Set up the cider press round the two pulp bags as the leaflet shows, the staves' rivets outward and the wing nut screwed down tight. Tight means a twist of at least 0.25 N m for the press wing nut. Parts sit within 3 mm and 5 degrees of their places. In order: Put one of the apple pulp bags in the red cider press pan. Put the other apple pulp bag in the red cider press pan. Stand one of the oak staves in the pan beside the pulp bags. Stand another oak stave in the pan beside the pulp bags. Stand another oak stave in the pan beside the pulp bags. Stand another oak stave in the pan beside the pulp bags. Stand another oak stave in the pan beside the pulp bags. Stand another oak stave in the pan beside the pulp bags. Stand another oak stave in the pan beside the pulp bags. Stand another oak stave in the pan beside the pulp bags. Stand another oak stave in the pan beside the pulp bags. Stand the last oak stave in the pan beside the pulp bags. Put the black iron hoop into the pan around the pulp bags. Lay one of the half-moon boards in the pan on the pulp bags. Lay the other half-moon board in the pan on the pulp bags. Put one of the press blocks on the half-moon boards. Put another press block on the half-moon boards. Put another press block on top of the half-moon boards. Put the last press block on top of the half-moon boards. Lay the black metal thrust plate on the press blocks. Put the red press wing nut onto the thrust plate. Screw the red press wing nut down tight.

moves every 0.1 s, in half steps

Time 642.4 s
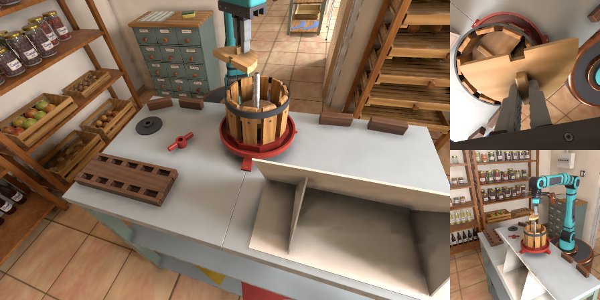C548 R504559385500600500440500580011

R572510534500406500500
R559538517500416498500
R544562501500432498500
R525570488500456500500
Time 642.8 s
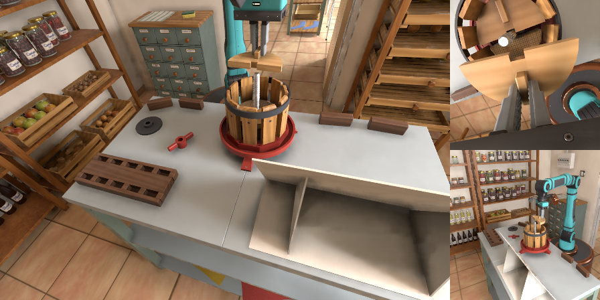C548 R515566389500600500407500537011

R511560483500478500500
R501536488500492500500
hold
hold
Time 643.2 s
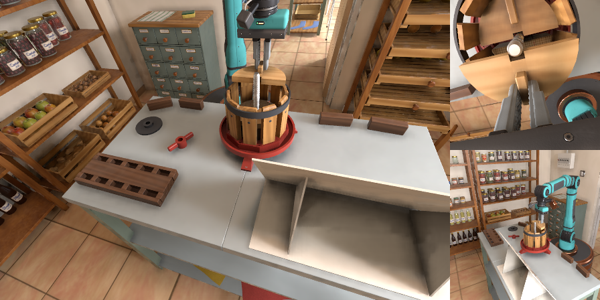C548 R516573386500600500405500531011

hold
hold
hold
hold
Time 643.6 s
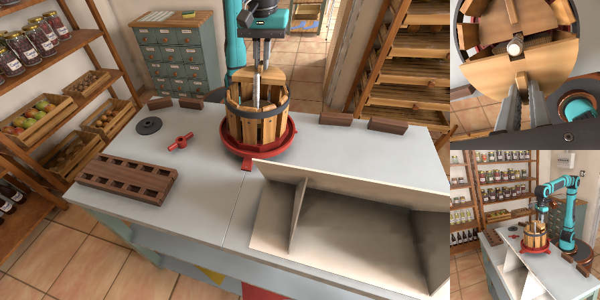C548 R516573386500600500405500531011

R498498502
hold
hold
R496506496
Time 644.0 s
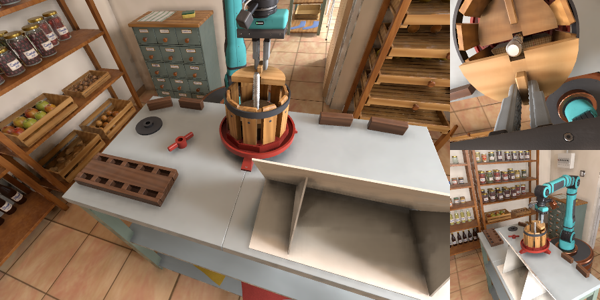C548 R515573386500600500405500531011

R494516492
R493524490
R498528494
R500532500
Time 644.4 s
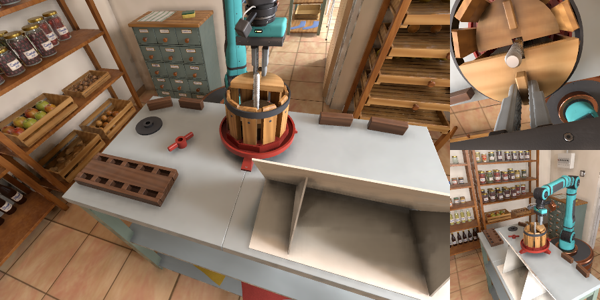C548 R515576385500600500405500531011

R500540504
R500550504
R500558504
R500562504
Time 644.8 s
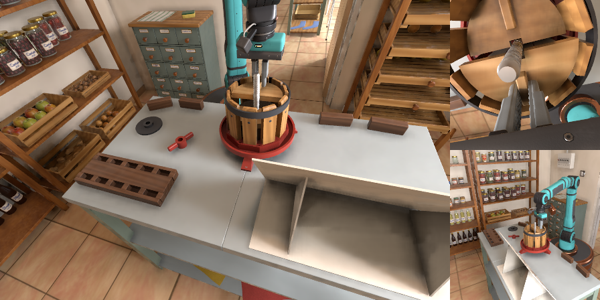C548 R515586385500600500405500531011

R500560504
R500548502
R500534502
R500516502
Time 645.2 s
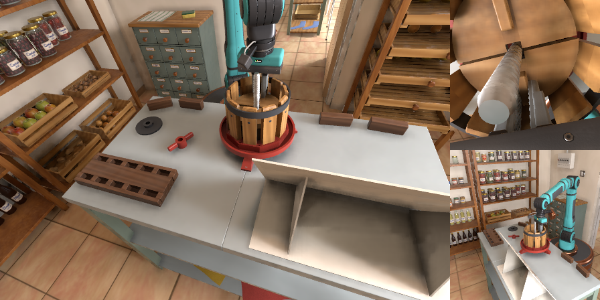C548 R515594385500600500405500531011

R500506502
hold
hold
R500500502500500500515
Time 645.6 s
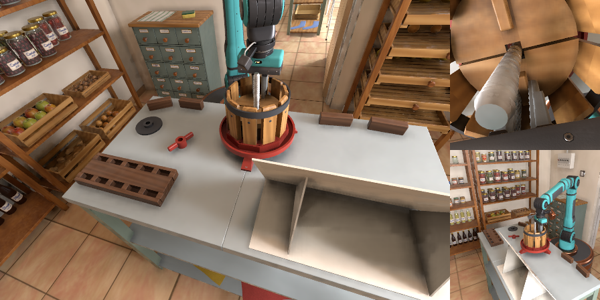C548 R515594385500600500405500531011

hold
hold
hold
R500488502
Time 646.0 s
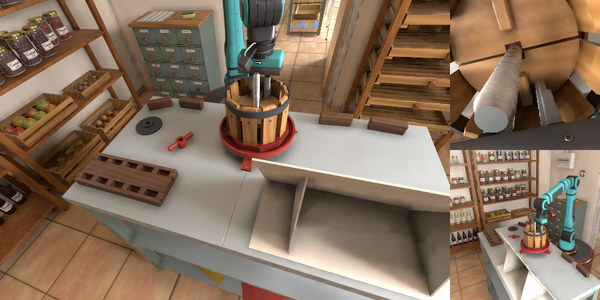C548 R515595385500600500405500531026

R500472502
R502442502500502500500
R506408502500506500500
R522390503500516500500
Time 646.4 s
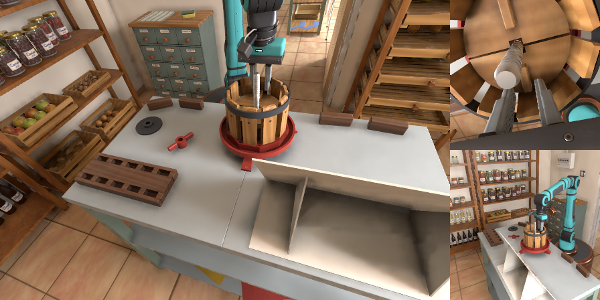C548 R515585385500600500406500533026

R542394504500532500500
R568426504500550500500
R588468503500566500500
R600512504500574500509
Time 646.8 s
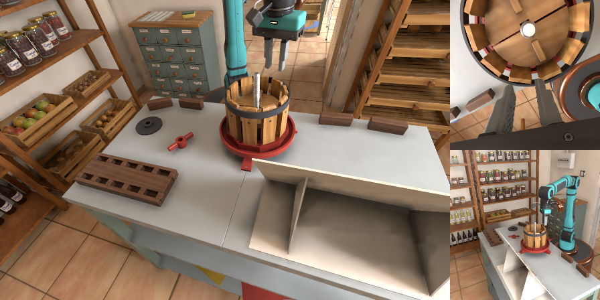C548 R527573386500600500419500559026

R602544504500578500500
R601566506500576498500
R599578506498574498500
R596584504498572498500
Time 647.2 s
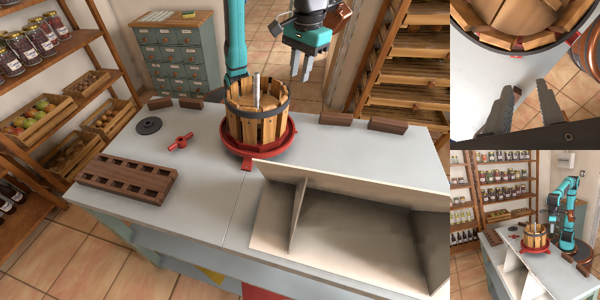C548 R543584386499600500452500588035

R594586504498570498500
R592588505500570498500
R592590505500568498500
R588592505500568498500
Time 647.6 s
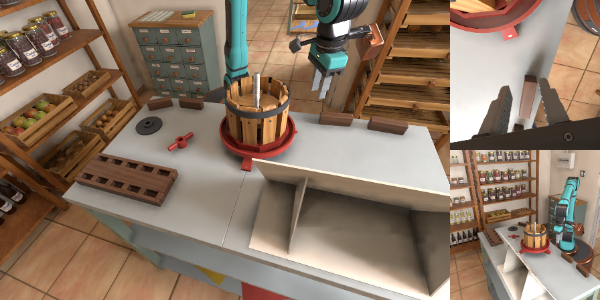C548 R559599387499600500491500600035

R584594505500564498500
R570586504500554498500
R552570505500538498500
R530548502498524498500
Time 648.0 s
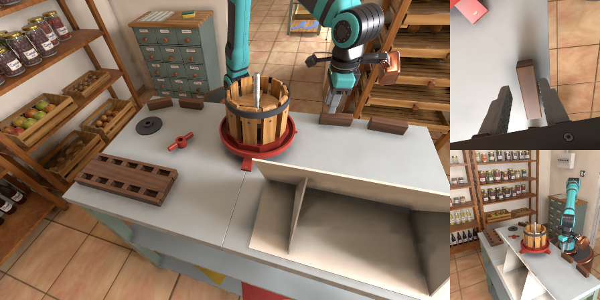C548 R571613387500600500521500598035

R512524503
hold
R498500502500500500500
hold
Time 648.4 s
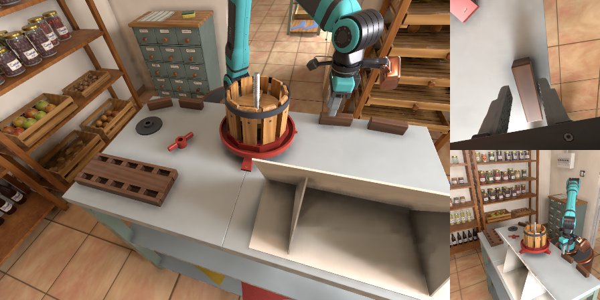C548 R572615387500600500524500597035

hold
hold
hold
hold
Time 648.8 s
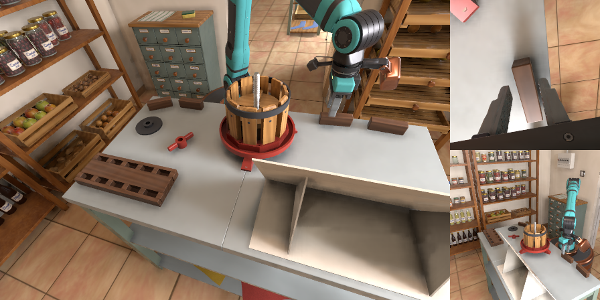C548 R572615387500600500524500597035

hold
hold
R496508502
R496518502
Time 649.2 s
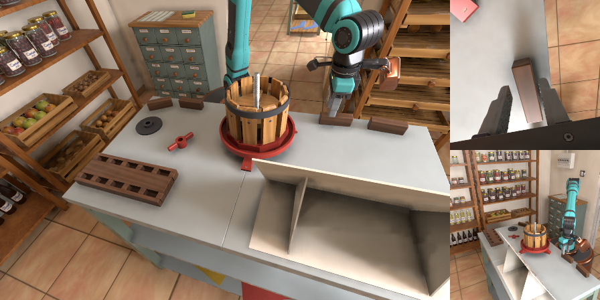C548 R572616387500600500524500597035

R498526502
R498526502
hold
R498508502500502500497
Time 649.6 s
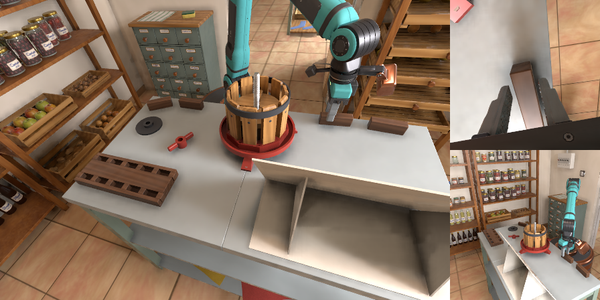C548 R571620387500600500524500597035

hold
R498498502500500500497
hold
R498496502500500498497
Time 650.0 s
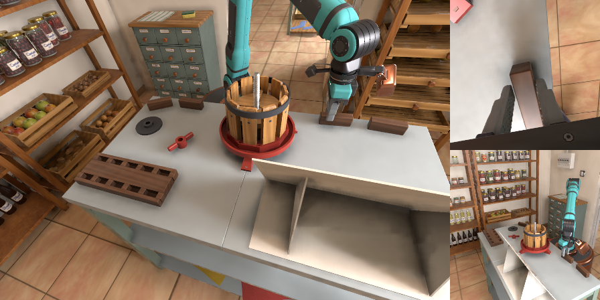C548 R571620387499600500524500597026

hold
R498498502500500500497
hold
R498494502500500500500
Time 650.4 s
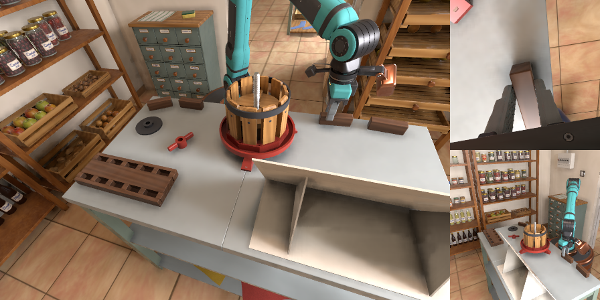C548 R571620387500600500524500597026

R496480500500504500500
R492460500500510500500
R480430497500528500500
R466408496500550500500
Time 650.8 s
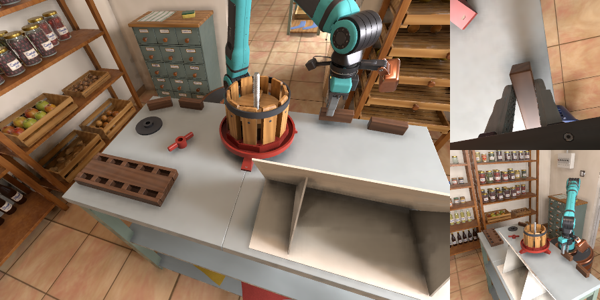C548 R570613387500600500533500594026

R451394493498568500500
R444392493498580500500
R441394491500584500500
R439396492500586500500
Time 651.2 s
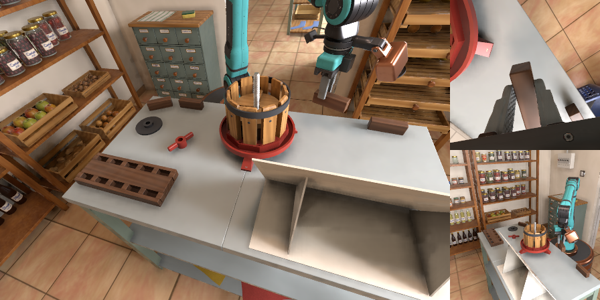C548 R561596385500600500571500570026

R439396492500586500500
R437400492500586500500
R433404490500586500500
R425410488500586500500
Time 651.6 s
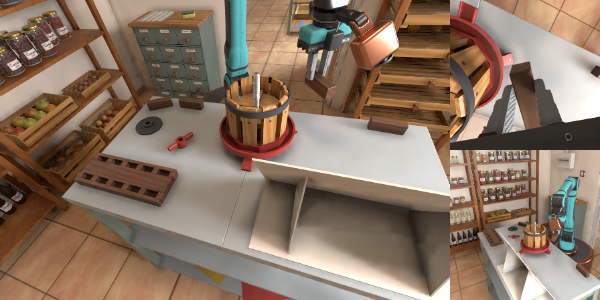C548 R550579384501600500596499526026

R413420485500584502500
R401432482498580502500
R386460477500570502500
R380486473500556502500
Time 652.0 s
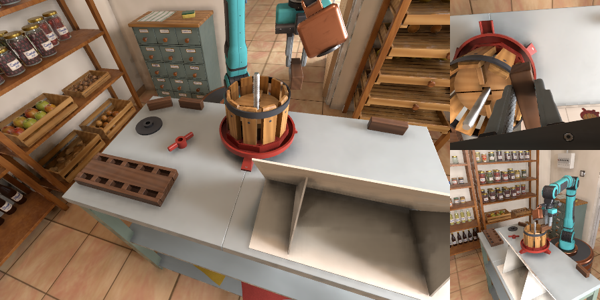C548 R534569380501600500598499481026

R394510476500536502500
R419520481498518502500
R453516491498506502500
R480508497
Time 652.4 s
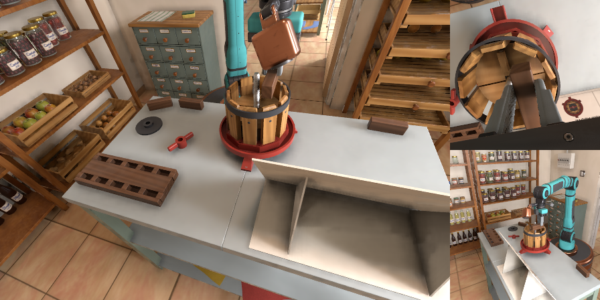C548 R521572377500600500595500469026

hold
hold
hold
hold
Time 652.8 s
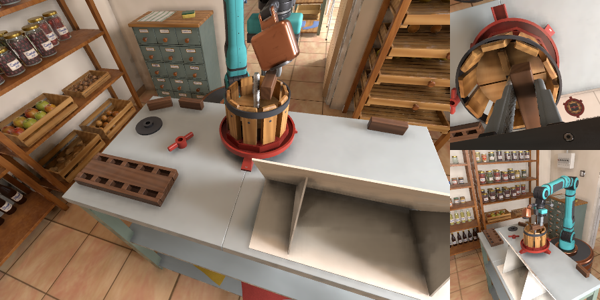C548 R521572377500600500595500469026

hold
R500498502
hold
hold
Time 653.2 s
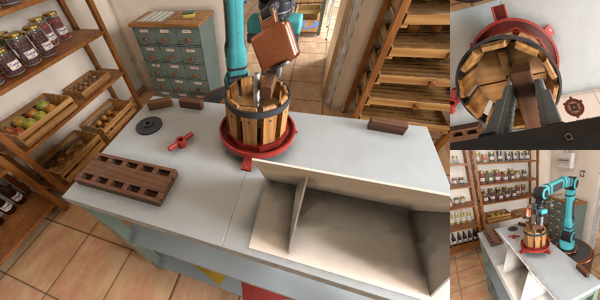C548 R521572377500600500595500469026

R502518502
R502538502
R502556502502500500500
R500558502
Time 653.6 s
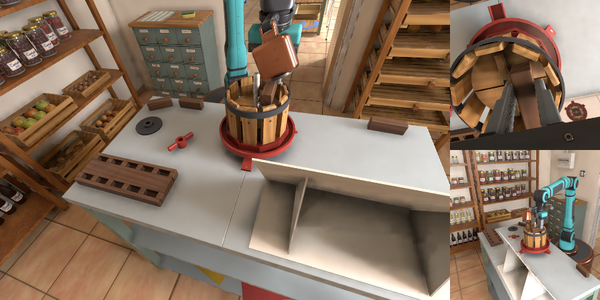C548 R521579377500600500595500469026

R498552502
R498542502
R500534502
R500526502
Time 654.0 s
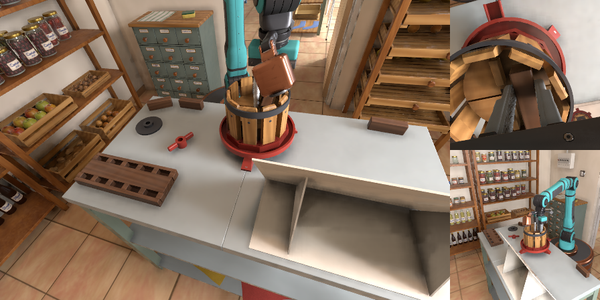C548 R521587377500600501595500469026

R500518502
hold
hold
R500500502500500500504
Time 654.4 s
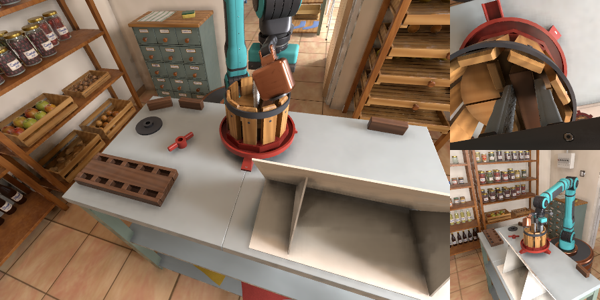C548 R521588377500600501595500469026

hold
hold
hold
R500494502
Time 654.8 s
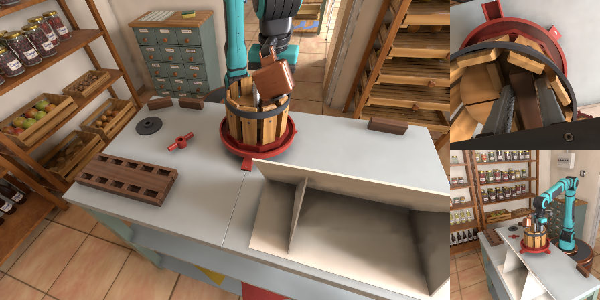C548 R521589377500600501595501469030

R500480502
R496460504500498500500
R485438513500490500500
R469426526500478500500
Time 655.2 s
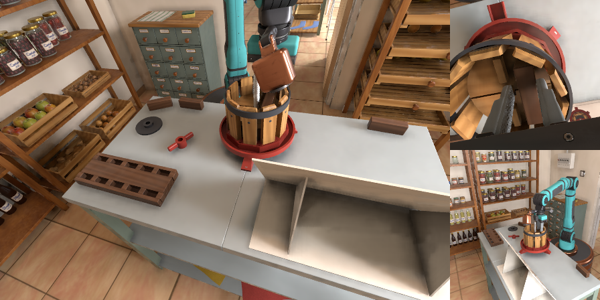C548 R521584377500600501596501470030

R445434547498460498500
R424452565500444498500
R408480578500434500500
R405496580500430500500
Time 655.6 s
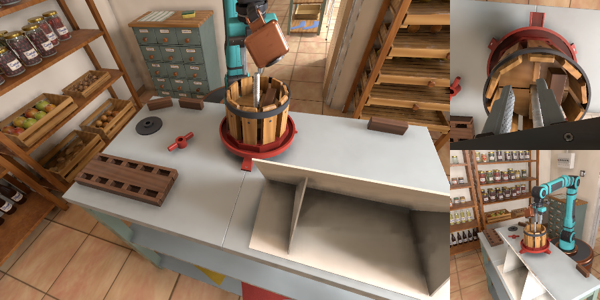C548 R507575388500600500600500503030

R403510580500430500500
R403516580500432500505
R403524580500432502500
R404530578500432502500
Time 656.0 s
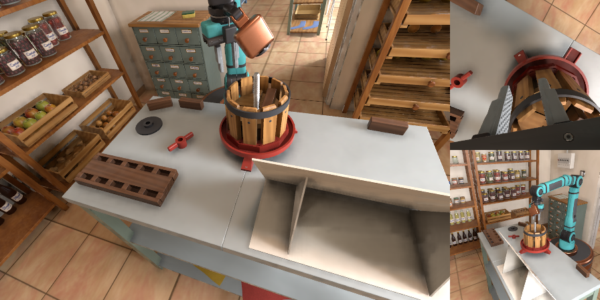C548 R491578401500600500591500542035

R404538576500432500500
R404546572500432500500
R406556568500434500500
R408568564500436502500
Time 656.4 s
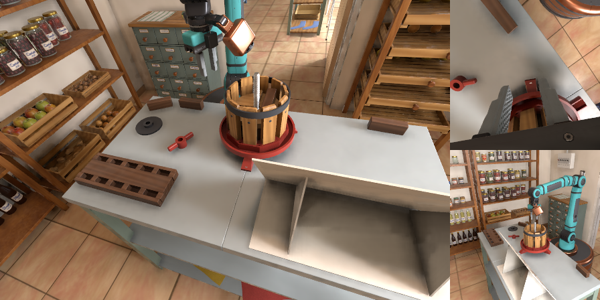C548 R477585411501600500571500571035

R411580559500442502500
R415592555500446502500
R427606546500454500500
R442612537500462500500
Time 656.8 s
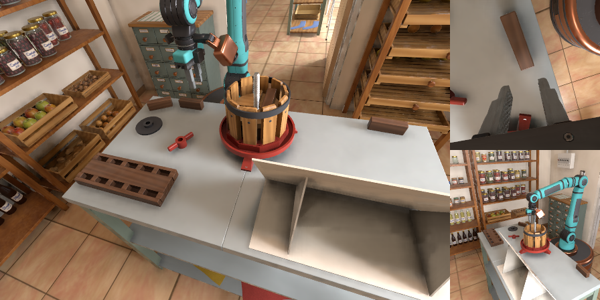C548 R461603421501600500541500591035

R463598524500474502500
R481574515500486502500
R492542506
hold
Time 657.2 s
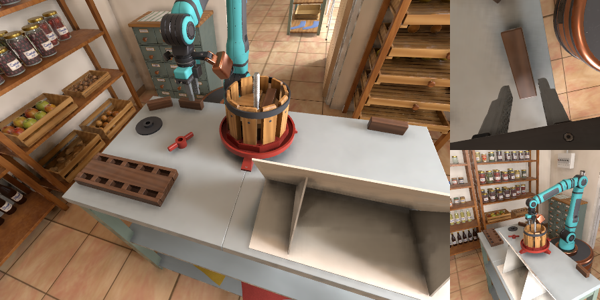C548 R457615423500600500533500594035

hold
hold
hold
R500508502
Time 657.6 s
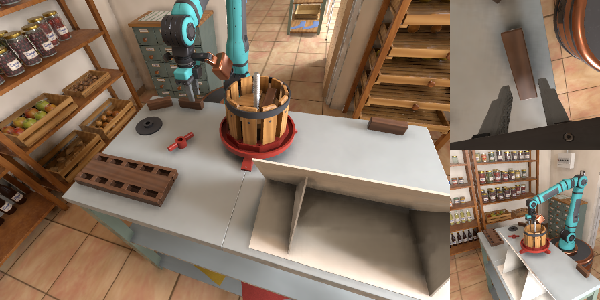C548 R457615423500600500533500594035

R500518502
R500528502
R500526502
R500518502
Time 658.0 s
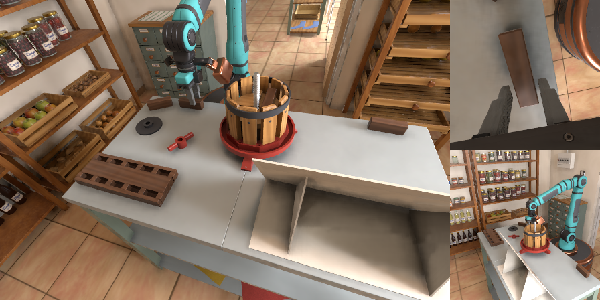C548 R457620423500600500533500594035

R500508502500498502497
hold
R500498502500500500497
hold
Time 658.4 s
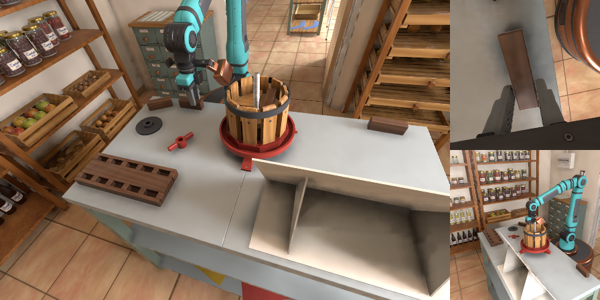C548 R457620423499600500532500595028

R500496502500500500497
hold
R500498502500500500497
hold
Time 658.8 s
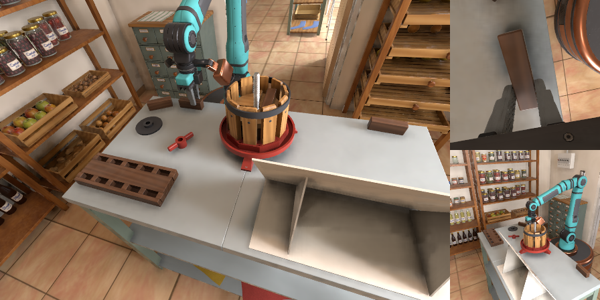C548 R457620423500600500533500595026

R500496502
R502480500500498500500
R506462498500494500500
R517432487500482500500
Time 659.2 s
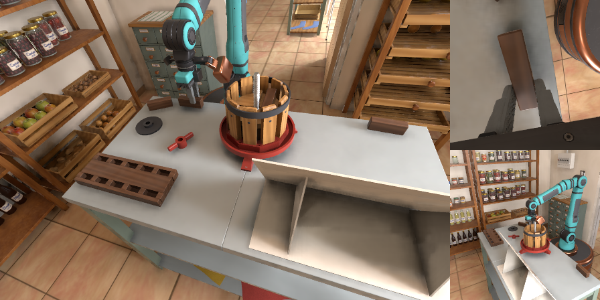C548 R457617423500600500531500595026

R533412476500466500500
R546400463500450500500
R556400457500440500500
R561406452500434500500
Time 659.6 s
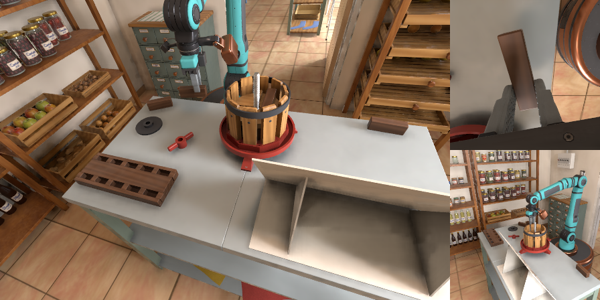C548 R464603418500600500508500600026

R563410450500432500500
R565414450500430500500
R565416450500428500500
R567420448500428498500
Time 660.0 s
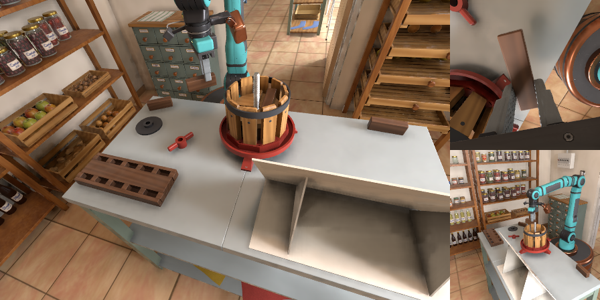C548 R476587408499600500462500593026

R567422446500428498500
R569426444500428498500
R571428442500426500500
R575436439500428500500
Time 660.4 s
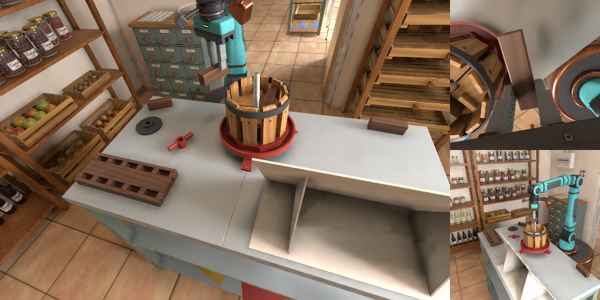C548 R487574398500600500427500569026

R576446433500428500500
R580468429500434498500
R578488427500442498500
R564510438498462500500
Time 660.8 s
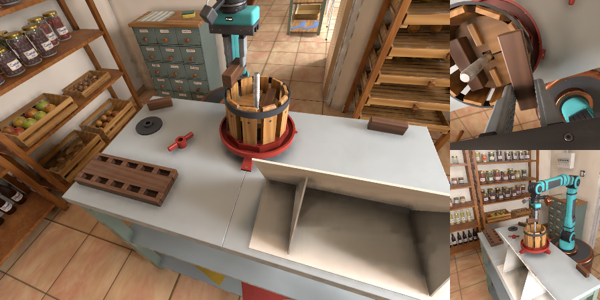C548 R501570386500600500407500537026

R543520455498478500500
R523518479
hold
hold
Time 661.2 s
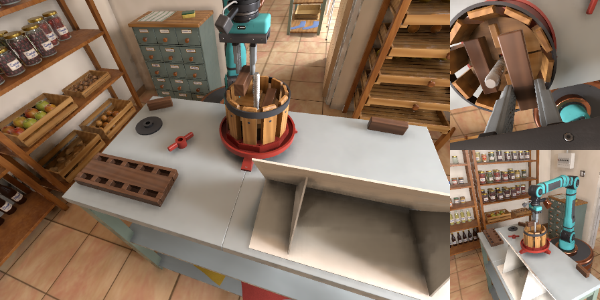C548 R505573382500600500405500531026

hold
R500516500
R500536498
R500556498
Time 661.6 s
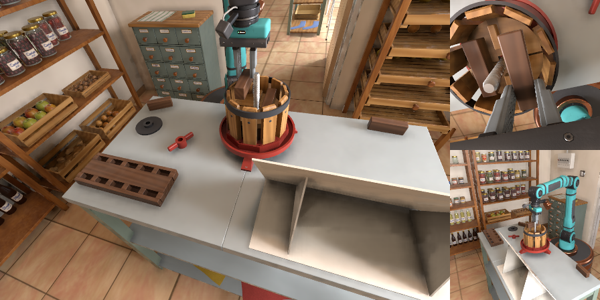C548 R505576382500600500405500531026

R500560500498500500500
R500554502
R500544504
R500534502
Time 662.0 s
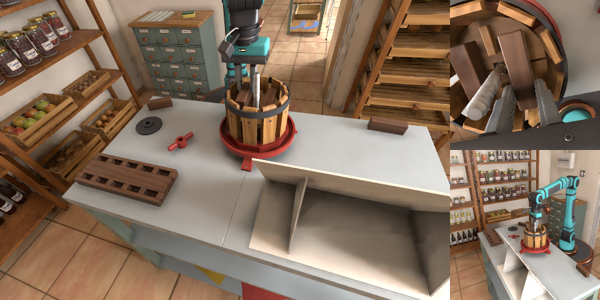C548 R505586382500600499405500531026

R500526502
R500516502
hold
hold
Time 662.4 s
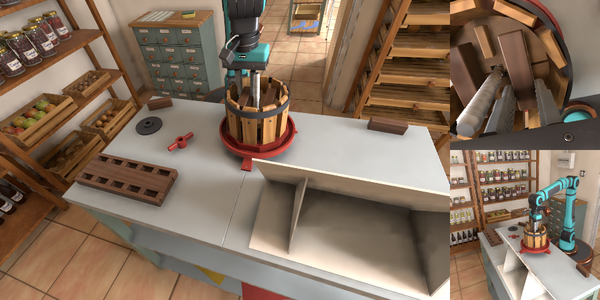C548 R505588382500600499405500531026

hold
R500498502500500500504
hold
hold
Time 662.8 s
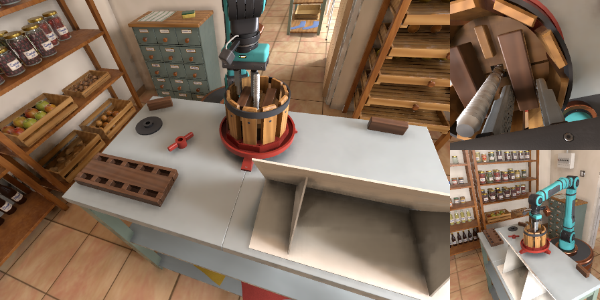C548 R505588382500600499405500531030

hold
R498488502
R498470502
R494438504500502500500
